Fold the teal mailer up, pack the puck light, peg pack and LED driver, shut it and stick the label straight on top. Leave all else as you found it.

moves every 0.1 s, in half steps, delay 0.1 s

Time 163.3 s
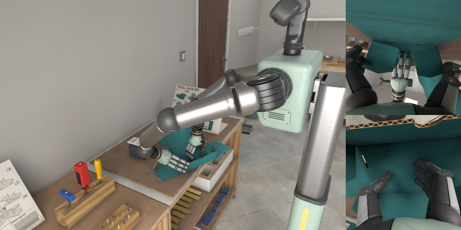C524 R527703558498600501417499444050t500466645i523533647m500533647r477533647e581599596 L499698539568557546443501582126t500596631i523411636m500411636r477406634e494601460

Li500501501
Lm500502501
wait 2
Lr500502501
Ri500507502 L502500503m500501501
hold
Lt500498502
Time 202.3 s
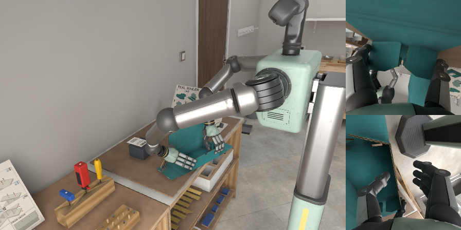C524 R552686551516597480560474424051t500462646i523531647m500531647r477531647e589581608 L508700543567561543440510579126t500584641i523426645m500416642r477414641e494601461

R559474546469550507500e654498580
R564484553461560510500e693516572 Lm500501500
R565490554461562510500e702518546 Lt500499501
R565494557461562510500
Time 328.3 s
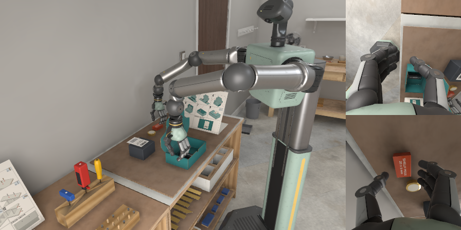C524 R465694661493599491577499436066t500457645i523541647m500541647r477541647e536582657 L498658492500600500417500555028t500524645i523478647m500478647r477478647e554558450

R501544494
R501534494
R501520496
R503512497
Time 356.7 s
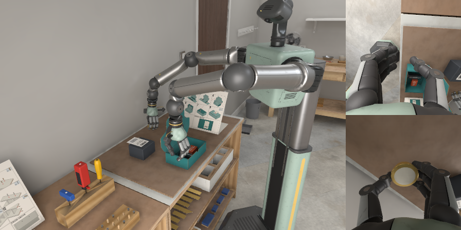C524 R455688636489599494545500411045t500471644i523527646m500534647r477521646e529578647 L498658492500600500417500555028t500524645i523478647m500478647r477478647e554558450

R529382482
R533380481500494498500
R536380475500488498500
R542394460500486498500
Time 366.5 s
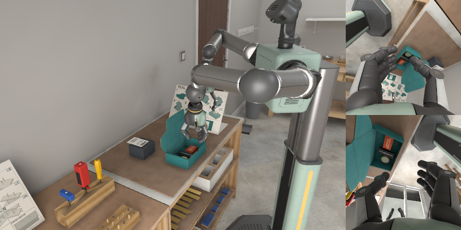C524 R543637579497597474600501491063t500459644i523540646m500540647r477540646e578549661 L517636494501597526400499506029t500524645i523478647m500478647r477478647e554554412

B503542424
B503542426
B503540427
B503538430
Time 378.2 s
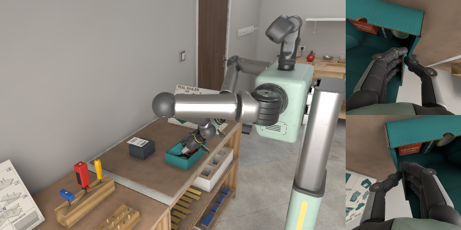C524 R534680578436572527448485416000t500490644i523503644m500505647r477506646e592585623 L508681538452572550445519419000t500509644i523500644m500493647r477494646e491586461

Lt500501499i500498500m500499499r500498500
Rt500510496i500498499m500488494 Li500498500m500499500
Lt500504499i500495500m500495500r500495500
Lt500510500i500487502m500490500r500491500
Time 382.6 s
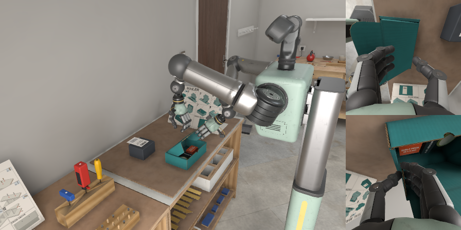C524 R534680579436572526448485416000t500489645i523503644m500507647r477507647e592585623 L505659562504600498418504557040t500530645i523472646m500472647r477472647e506557492

R506492494t500499500i500502500m500501500r500502500 L512534504
R516480488t500495500i500506501m500505500r500505500 L504532500
R529468486t500490500i500511502m500511500r500510500 L502530496
R546464501501494490500t500490499i500511502 L501518494
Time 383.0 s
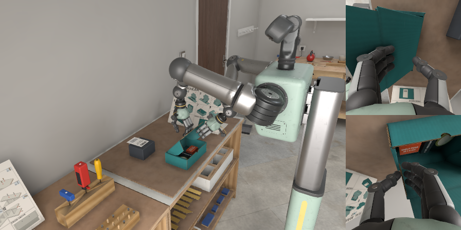C524 R537677578436572526448484416006t500485645i523507645m500509647r477510647e591584622 L507666563504600498418504557040t500530645i523472646m500472646r477472646e507561496

R557466523499486477500t500494499i500509501e580446544
R566478548496478464500t500499500e637440562
R568486561494470457500t500502500e657460556
R547490544494476468500e615488536
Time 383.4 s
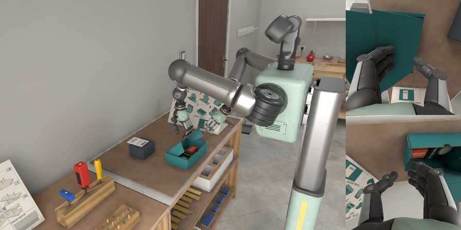C524 R549672584449584518457493410021t500478645i523517646m500518647r477518647e607575630 L507668563504600498418504557040t500530645i523473646m500473646r477473646e506563496

R518494517496490486500
Lr500498500
Lr500498501
R500498496502500499500 Lm500499501
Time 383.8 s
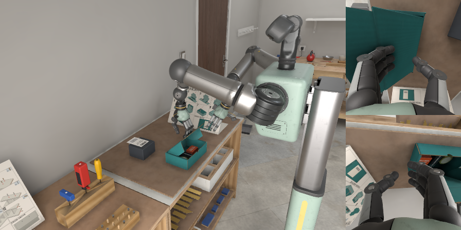C524 R554671589457589512463495407020t500480645i523517646m500518647r477518647e622573634 L507668563504600498418504557040t500530645i523473646m500473646r477473646e506563496

R503498498
R503498508501490490500e512510504 L504504500
R500496533499464465500e517500504 L504516500m500499500
R494496554498442444500e487482494 L504528500r500498500
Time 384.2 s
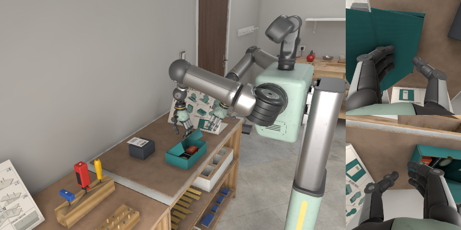C524 R554672590463592510470498405020t500480645i523517646m500518647r477518647e622573635 L507669563504600498418504557040t500530645i523473646m500473647r477473647e506563496

R482496561497436443500 L502534499
R466504562493434459500 L498536497
R444518564483430496500 L500534496
R431530566473430529500e525534513 L502532496r500498501
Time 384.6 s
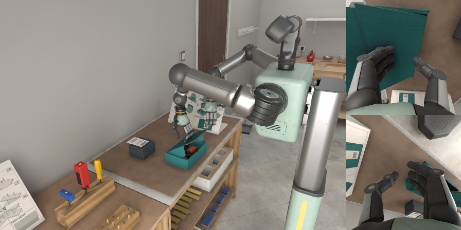C524 R549672604494600495518496402020t500480645i523517646m500518647r477518647e616570632 L507676564504600498418504557040t500530645i523473646m500472647r477472646e506568498

R419538571468430542500e511544510 L506532498499500503500
R411542562470436545500e478552500 L505532497500500504500m500499500r500498501
R402548536472450549500 L503532493504500507500
R396550512474462548500 L503526486505500508500
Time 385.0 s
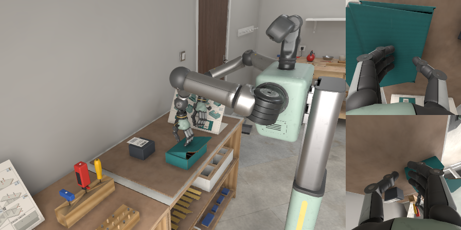C524 R530681617475590465565488425020t500480645i523517646m500518647r477518647e616579634 L508683564502600498418503557041t500530645i523473646m500472647r477471647e506572499

R395550496475468547500 L505512478504500507500
R408544490476476541500 L511504472m500501500
R450526492487488525500 L516500469502500503500
L519500467
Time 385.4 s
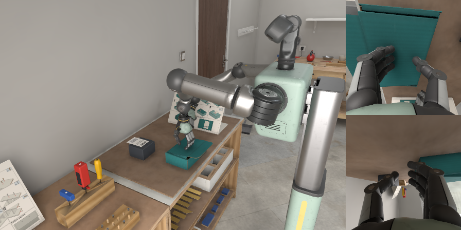C524 R509691617461572442582498443020t500480645i523517646m500518647r477518647e603596628 L510685560499600501418499557040t500530645i523473646m500472647r477473647e504572496

L519498467
L517496470501500502500
L509498480
Lr500497500
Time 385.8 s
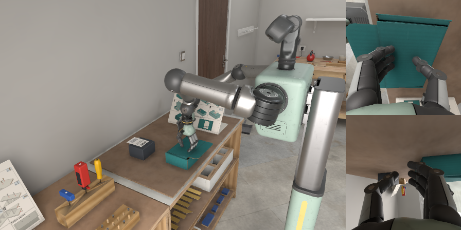C524 R509691617459571442582500443020t500480645i523517646m500518647r477518647e602599627 L513685554497600502418497557040t500530645i523473646m500472647r477472647e501571491

hold
hold
R480510468 L501498497t500502500i500497500m500497500r500496500
R460520440 L499498498t500506500i500494500m500494500r500492500
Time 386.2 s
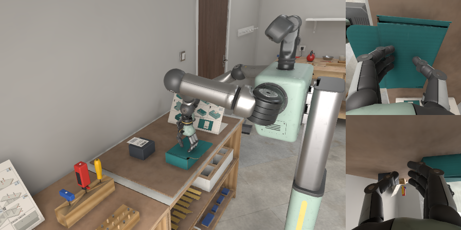C524 R508691617459571442582500442020t500480645i523517646m500518647r477518647e602599627 L513685554498600502418497557040t500530645i523473646m500472647r477471647e501571491

R451524427500498500500 L497498499t500509500i500491500m500491500r500488500
R450520430 L496498498t500511500i500489500m500489500r500485499
R453518430 L497498499501500502500t500512500i500488500m500488500r500482499
R454514432 L498498501t500513500i500488500m500488500r500480499
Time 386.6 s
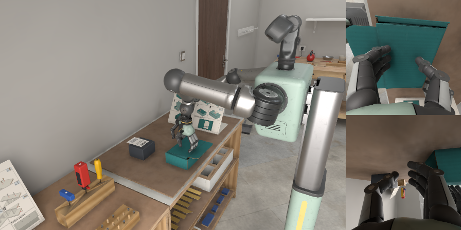C524 R497697602460571442583500444020t500480645i523517646m500518647r477518647e593604621 L512685554498600502418497557058t500538645i523463646m500463647r477459646e501571491

R455512429 L500498500t500513500i500488500m500485500r500480498
R458510430 L499498498t500513500i500488500m500482499r500481498
R463508438 L497498499t500513500i500488500m500480499r500487499
R468504442 L497498499t500513500i500488500m500479498r500496501
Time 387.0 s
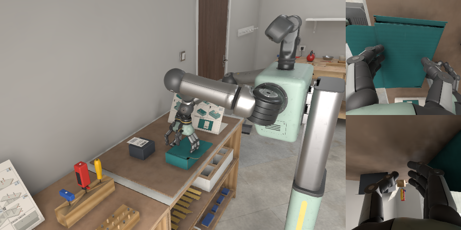C524 R487700587460571442583500444020t500480645i523517646m500518647r477518647e585608614 L512684555497600502418496557088t500552645i523449647m500447647r477437645e501571491

R472500449 L497498499501500502500t500514500i500488500m500480497r500499502
R477500453 L498498501i500490500m500482496r500498502
R485500462i500501501 L500498500t500509500i500489500m500495500r500496501
R493500471 L498498501t500507500i500489499m500503502
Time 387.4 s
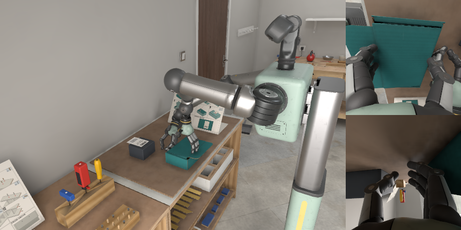C524 R481700577460571442582500443020t500480645i523517646m500518647r477518647e579610607 L511684555497600502418496557125t500566645i523435647m500424644r477432646e502571492

R498500482 Li500491499m500507503
R502500492 L500498500i500497499
Ri500503502 L504498495i500502500
Ri500504502 L509498492499500498500i500504501
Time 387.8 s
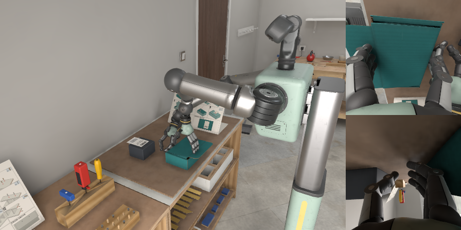C524 R480700574460571442582500443020t500480645i523516646m500518647r477518647e578610606 L510684555497600502418496557125t500572645i523426646m500429646r477429646e502571492

L516502488498500497500r500501501e502500503
Ri500505502 L521504484498500497500
L523508483501500502500i500501500
Ri500506502 L521514484508500512500
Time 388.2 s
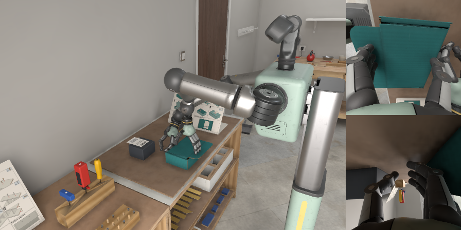C524 R480700574460571442582500443020t500480645i523516646m500518647r477518647e578610606 L514685553498600501418498557125t500572645i523430647m500429646r477431647e502571491

L517522486516500525500
Ri500506502 L512526490524500534500r500499499
L514526489523500533500
Ri500506501 L516524488517500527500m500503501
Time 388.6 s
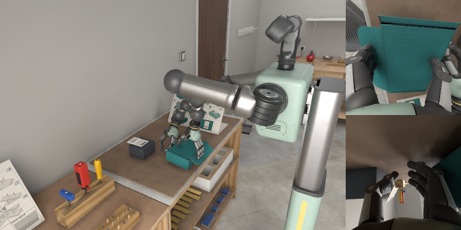C524 R480700574460571442582500443020t500480645i523518647m500518647r477518647e578610606 L517688550480597514420476555126t500572645i523428646m500428646r477428646e501572491

L521520484513500520500t500499500i500502501r500502501
L523514483510500515500
L514508489506500510500i500503501m500503501r500503501
L504504495
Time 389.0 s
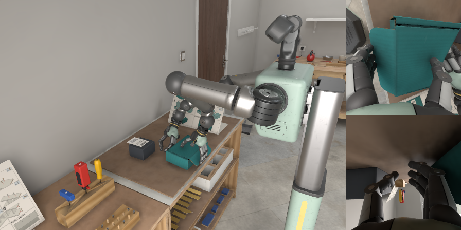C524 R480700574460571442582500443020t500480645i523519647m500518647r477518647e578611606 L522692547470593521423463553125t500572645i523429646m500429646r477429646e503575494

Ri500503501
Li500499500m500500501r500499500
L502498499i500499500m500499500r500499500
hold
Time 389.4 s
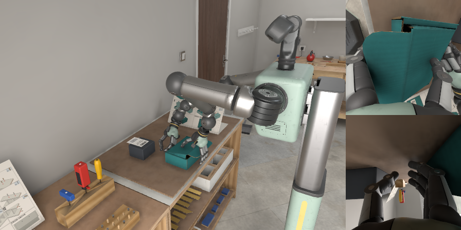C524 R480700574460571442582500443020t500480645i523519647m500518647r477518647e578610606 L522692547468592522424461552124t500572645i523430647m500431647r477430647e503575496

Ri500502501 L502488496495502492500e496488490
L506472494484504479500e490470473
L502468496483502477500e489472471
Ri500502501 L495476503489500483500
